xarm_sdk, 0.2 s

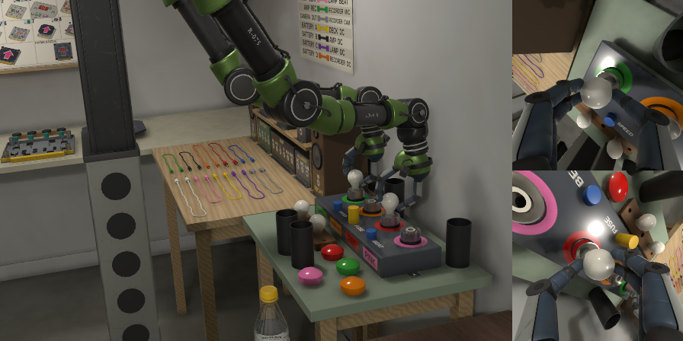R 567 -61 125, -36 29 -89, -69 56 46, 37, tips 0 -28 146, 12 26 147, -12 27 147. L 567 158 125, -20 43 -88, 37 -80 -47, 37, tips 0 28 146, 12 -27 147, -12 -26 147. Base. Camera -149 -1471 713, 24 92 -30, 96 -27 -6
right.set_servo_cartesian([567.3, -60.8, 125.1, 152.3, 0.1, -129.1])
right.set_gripper_position(252)
right.move_thumb(0.0, -27.8, 145.8)
right.move_index(11.5, 26.5, 146.8)
right.move_middle(-11.5, 26.9, 147.0)
left.set_servo_cartesian([566.8, 158.0, 125.4, -152.0, 0.0, 24.9])
left.set_gripper_position(252)
left.move_thumb(0.0, 27.6, 145.6)
left.move_index(11.5, -27.2, 146.8)
left.move_middle(-11.5, -26.5, 147.3)
base.move(0.0, 0.0, 0.0)

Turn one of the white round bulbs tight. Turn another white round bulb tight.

right.set_servo_cartesian([567.5, -60.5, 124.2, 152.0, 0.0, -132.9])
right.set_gripper_position(152)
right.move_thumb(0.0, -21.8, 143.8)
right.move_index(11.5, 23.0, 145.3)
right.move_middle(-11.5, 22.0, 145.5)
left.set_servo_cartesian([566.4, 157.8, 125.5, -152.0, 0.1, 20.9])
left.set_gripper_position(151)
left.move_thumb(0.0, 21.1, 143.5)
left.move_index(11.5, -22.3, 145.3)
left.move_middle(-11.5, -20.6, 145.2)
base.move(-0.1, 0.0, 0.0)
